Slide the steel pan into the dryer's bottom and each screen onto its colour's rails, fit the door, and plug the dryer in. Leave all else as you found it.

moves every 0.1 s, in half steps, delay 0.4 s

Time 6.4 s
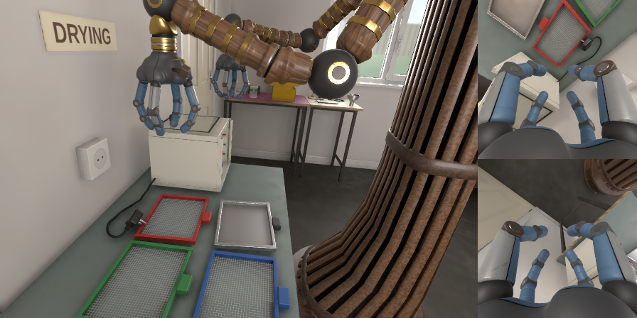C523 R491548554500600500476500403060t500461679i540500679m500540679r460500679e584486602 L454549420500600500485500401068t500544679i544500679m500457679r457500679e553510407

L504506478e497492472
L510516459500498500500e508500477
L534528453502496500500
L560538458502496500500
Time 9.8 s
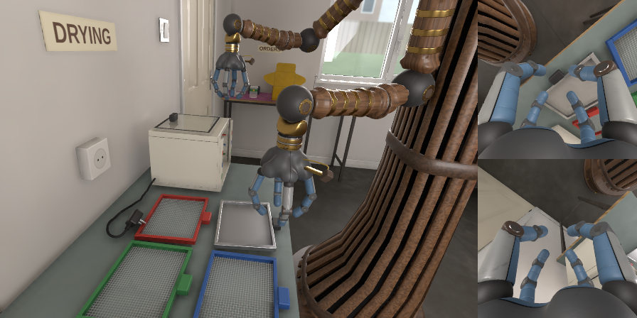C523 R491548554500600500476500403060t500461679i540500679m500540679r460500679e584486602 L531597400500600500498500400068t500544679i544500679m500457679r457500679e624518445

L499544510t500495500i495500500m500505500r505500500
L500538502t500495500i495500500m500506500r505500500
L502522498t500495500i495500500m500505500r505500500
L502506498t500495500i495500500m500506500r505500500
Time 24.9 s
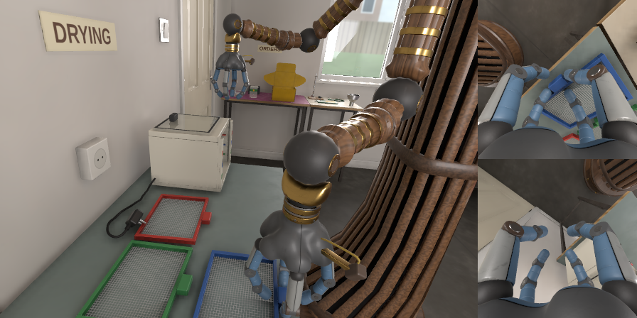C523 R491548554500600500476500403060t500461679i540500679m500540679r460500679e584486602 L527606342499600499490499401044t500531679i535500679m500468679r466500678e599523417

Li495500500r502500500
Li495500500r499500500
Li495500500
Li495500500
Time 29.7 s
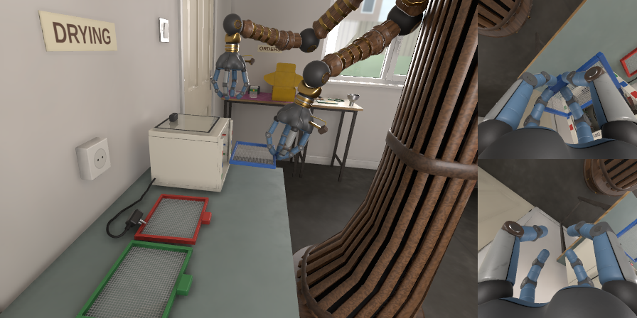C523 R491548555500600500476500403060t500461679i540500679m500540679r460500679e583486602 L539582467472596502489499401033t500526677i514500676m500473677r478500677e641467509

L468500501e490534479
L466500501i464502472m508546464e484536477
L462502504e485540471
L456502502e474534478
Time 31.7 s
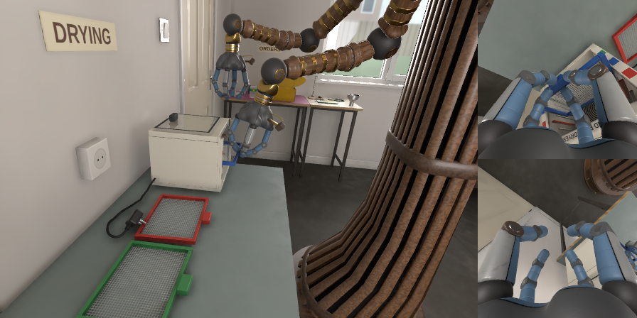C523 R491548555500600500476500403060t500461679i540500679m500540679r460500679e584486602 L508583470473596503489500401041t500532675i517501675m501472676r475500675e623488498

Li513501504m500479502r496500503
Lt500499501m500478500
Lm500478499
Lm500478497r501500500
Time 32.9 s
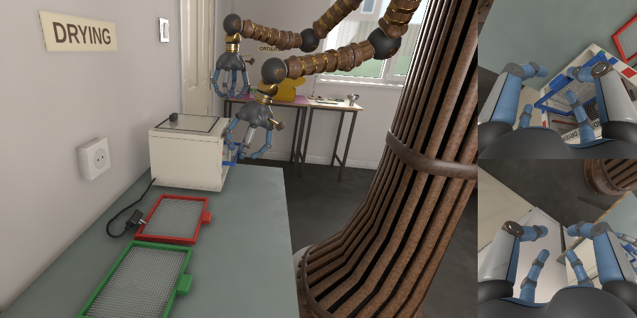C523 R491548555500600500476500403060t500461679i540500679m500540679r460500679e584486602 L508582470473596502489500401129t500540679i540500679m500391678r460500679e623488498

L548508455505464487500m500490492e495494507
L548508455503464488500e501506494
L548508455503466488500e496502498
L550510455503466488500e497508492
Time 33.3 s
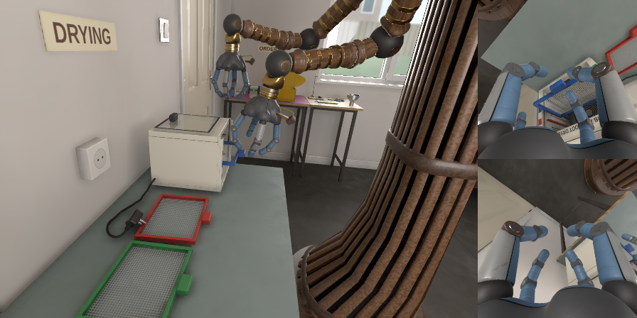C523 R491548555500600500476500403060t500461679i540500679m500540679r460500679e584486602 L515578464479598500506502400152t500540679i540500679m500368667r460500679e625487499

L548508453503466488500e495510492
L548508453505466487500
L546512457505466487500e484506498
L533528465503472490500e492524479
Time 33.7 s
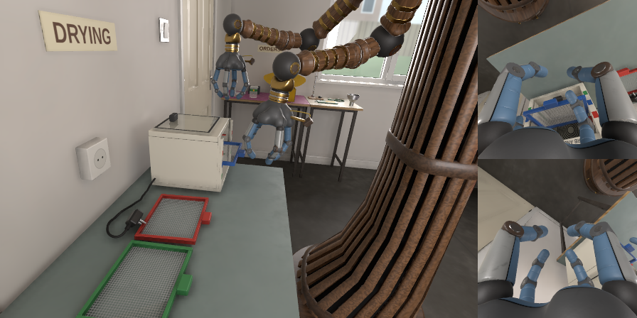C523 R491548555500600500476500403060t500461679i540500679m500540679r460500679e584486602 L526580454488599499533503406159t500540679i540500679m500361661r460500679e625486500

L515540470501478492500
L478530484501488494500
L442514499
L428504505e460540462
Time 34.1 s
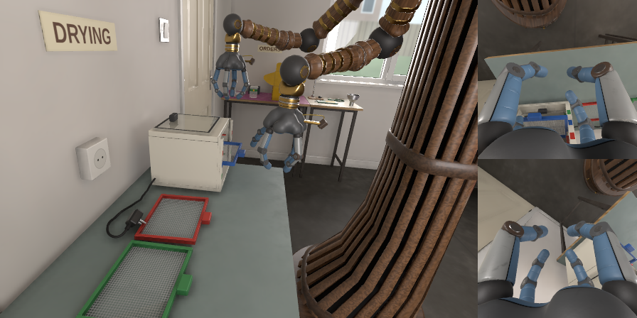C523 R491548555500600500476500403060t500461679i540500679m500540679r460500679e584486602 L536583445497600500557502418159t500540679i540500679m500361661r460500679e624487499

L428500505m500498499e467544453
L438498504e473542450
L448498505e479538450
L462498502e484532457
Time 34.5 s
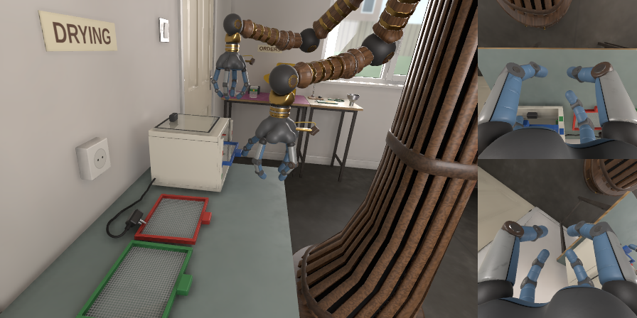C523 R491548555500600500476500403060t500461679i540500679m500540679r460500679e584486602 L529589443500600500563500422159t500540679i540500679m500361661r460500679e617493494

L474498500e489524469
L488500501e492512483
Lm499500500
hold
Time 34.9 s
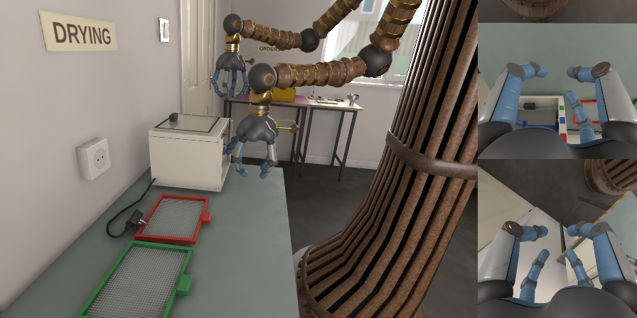C523 R491548555500600500476500403060t500461679i540500679m500540679r460500679e584486602 L515588444501600500563499422160t500540679i540500679m500360660r460500679e611502484

Lm499501500
L503498494t500504500i504500500m500530517r496500500
L512492479m500538518
L522488460m500537514
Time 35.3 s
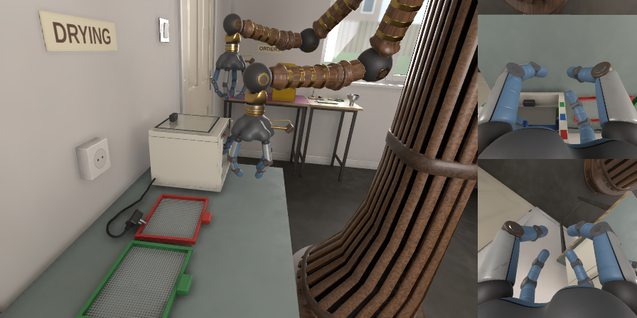C523 R491548555500600500476500403060t500461679i540500679m500540679r460500679e584486602 L513589445500600500563500422160t500540679i540500679m500360661r460500679e610505479

L522490438500506500500m500523505
L514494418500514500500m500515501e492524461
L497504408500524500500m500512500e478534442
L479512408500530500500m500512500e469542423
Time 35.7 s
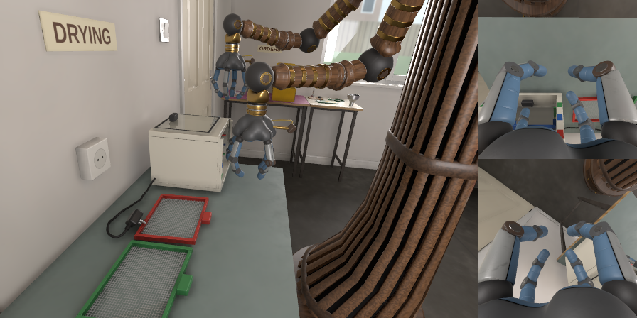C523 R491548555500600500476500403060t500461679i540500679m500540679r460500679e584486602 L514587442500600500563500422134t500543679i543500679m500390676r457500679e611505479

L469514410500530500500m500512500e465542411
L466514415500532500500m500512500e467538405
L457512428500532500500m500512500e466534397
L447508445502532502500m500512500e465530389
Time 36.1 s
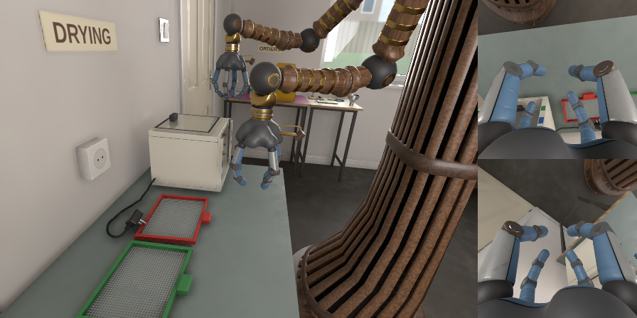C523 R491548555500600500476500403060t500461679i540500679m500540679r460500679e584486602 L515587424500600500551500414113t500544679i544500679m500411679r457500679e610510471

L445504467502526502500m500512500e470522394
L448502485500520502500m500512500
L449502495500518502500m500512500
L452504499500518502500m500512500
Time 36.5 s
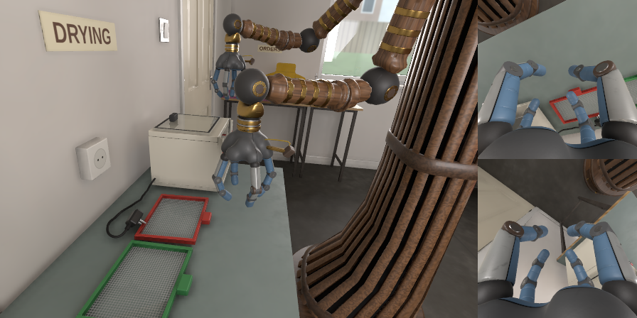C523 R491548554500600500476500403060t500461679i540500679m500540679r460500679e584486602 L505590407501600500529500404098t500544679i544500679m500426679r457500679e603519450

L456508498502520502500m500512500
L454508500502520502500m500512500e461490387
L458512502502518504500t500499500i498500500m500501500r502500500e460486417
L472522505504516504500t500494498i491500497m500505498r509500497e471490452
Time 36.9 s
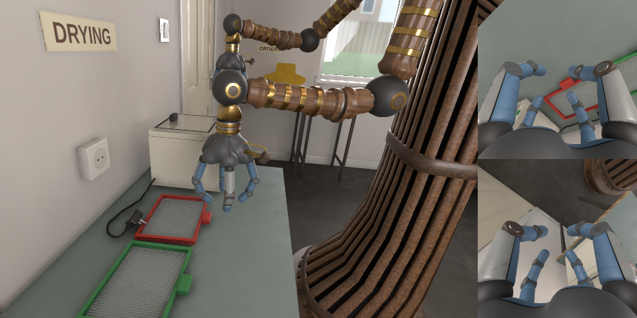C523 R491548554500600500476500403060t500461679i540500679m500540679r460500679e584486602 L493591403501600499512499401083t500544679i544500679m500441679r457500679e596523426

L490524503502510502500t500501500i500499500m500505500r499500500e486494477
Li503500501r497500501
L502500504500502502500t500503501
hold
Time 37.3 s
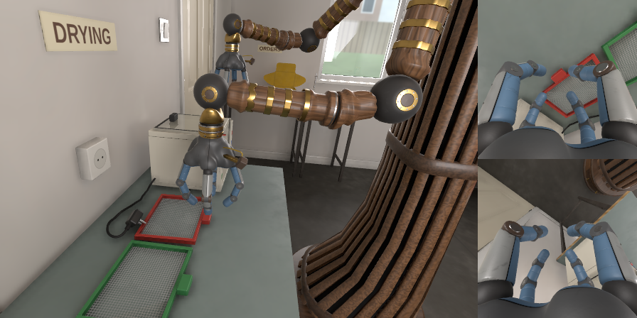C523 R491548554500600500476500403060t500461679i540500679m500540679r460500679e584486602 L484595403501600499497499400073t500543679i543500679m500450679r458500678e589521402

hold
hold
hold
hold
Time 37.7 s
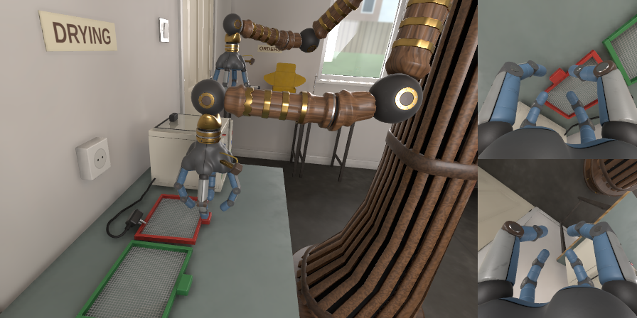C523 R491548554500600500476500403060t500461679i540500679m500540679r460500679e584486602 L483597404500600500494500400068t500544679i543500679m500456679r457500679e587520400

L504498502
hold
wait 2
L502518500t500495500i495500500m500505500r505500500
L502538500
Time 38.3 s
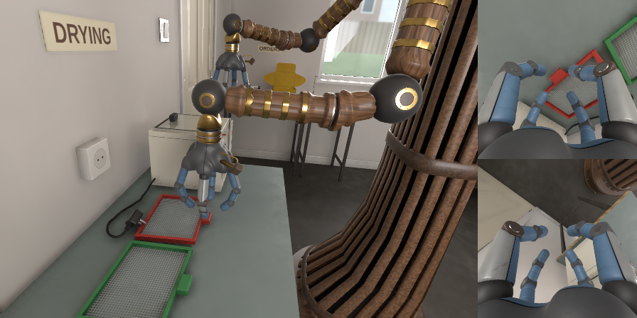C523 R491548554500600500476500403060t500461679i540500679m500540679r460500679e584486602 L483597404500600500494500400068t500544679i544500679m500456679r457500679e588520400

L502540500t500495500i494500500m500505500r505500500
L502534500t500495500i494500500m500505500r505500500
L504520500t500495500i494500500m500505500r505500500
Lt500495500i494500500m500505500r505500500
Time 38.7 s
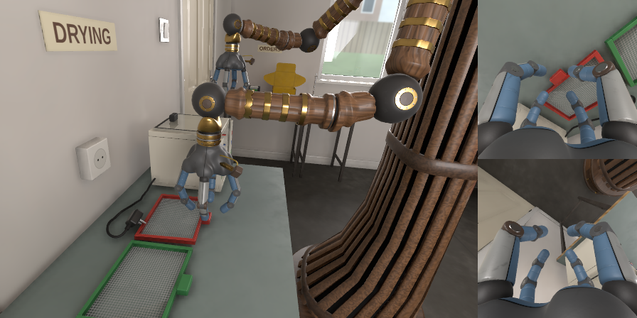C523 R491548554500600500476500403060t500461679i540500679m500540679r460500679e584486602 L483600404500600500494500400063t500541679i542500679m500458679r459500679e587520400

Lt500495500i494500500m500505500r504500501
Lt500495500i494500500m500505500r504500500
Lt500495500i494500500m500505500r505500500
Lt500495500i494500500m500505500r505500500
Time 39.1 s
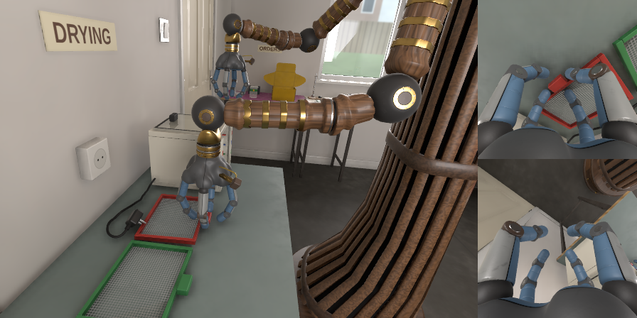C523 R491548554500600500476500403060t500461679i540500679m500540679r460500679e584486602 L483606404500600500494500400051t500534679i535500679m500464679r465500678e586520400

Lt500495500i494500500m500505500
Lt500500499i494500499m500501499r499500500
Lt500501499i494500499
Li494500500m500500499
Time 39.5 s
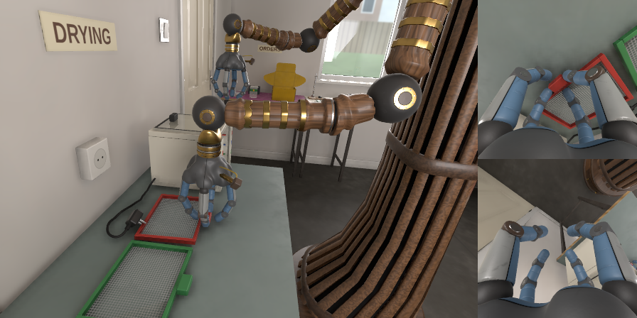C523 R491548554500600500476500403060t500461679i540500679m500540679r460500679e584486602 L483606404500600500494500400039t500528679i528500679m500470679r471500678e587520400

Li495500500
Li495500500
Li499500499
Lt500487494i481500489m500519491r517500492
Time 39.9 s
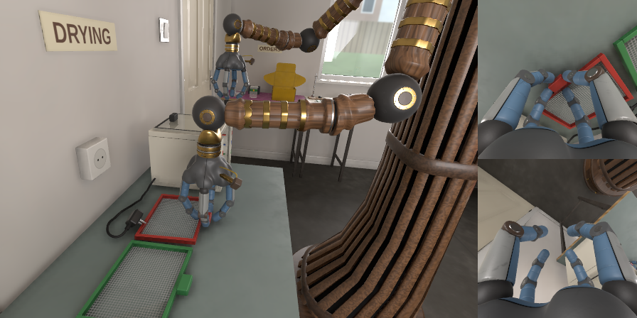C523 R491548554500600500476500403060t500461679i540500679m500540679r460500679e584486602 L483606404500600500494500400039t500528679i521500679m500470679r471500678e587520400

Lt500475486i465500474m500536478r535500479
Lt500467478i455500461m500546466r545500467
L502498500
Lt500469479i456500462m500544467r543500469
Lr538500474
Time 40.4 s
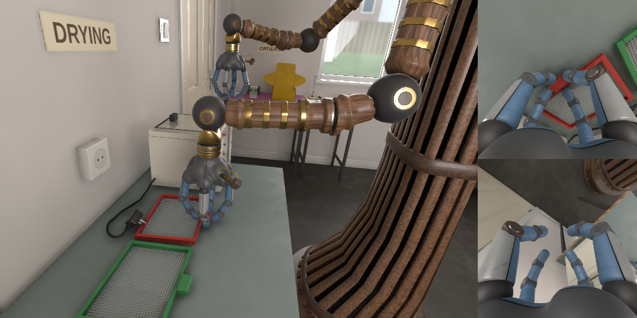C523 R491548554500600500476500403060t500461679i540500679m500540679r460500679e584486602 L483606404500600500494500400036t500527678i517500679m500472678r472500678e587520400

hold
L508502499
L524502498
L542500498500500498500
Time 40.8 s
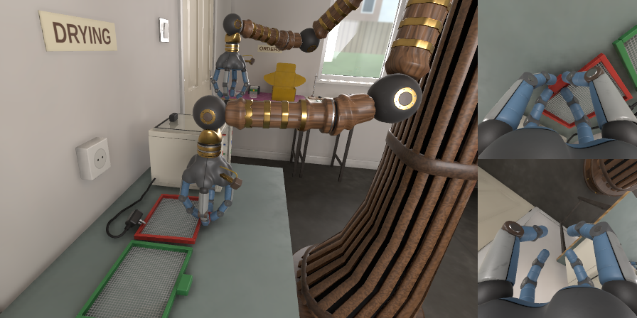C523 R491548554500600500476500403060t500461679i540500679m500540679r460500679e584486602 L483606404499600500494500400033t500526677i516500678m500473678r476500675e587520401

L542494502500500502500
L534490503501500506500
L530490501499500506500e521500590
L528488499499500506500m501545466r537501474e521496572
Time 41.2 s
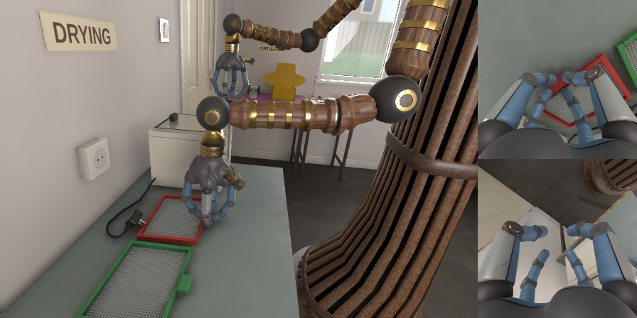C523 R491548554500600500476500403060t500461679i540500679m500540679r460500679e584486602 L485606403498600500494500400033t500526677i516500678m500473678r476500675e589521404

L530484499499500512500e527490578
L538478496500500520500i458500464m503545466r538500473e544484588
L548474495500500524500i459500466e556482587
L570466495500500520500e560476587
